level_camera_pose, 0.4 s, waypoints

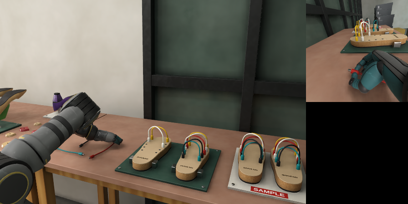R -153 443 1007, 43 62 66, 84 0 -54, 0, tips 15 28 90, 16 46 92, 5 36 57. Base. Camera 454, 0 26 97, 100 1 0
R462611502543562566584500446000t500500500i500500500m500500500 B500500500

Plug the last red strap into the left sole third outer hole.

R462605502543562566584500446000t501510495i502489494m500500497
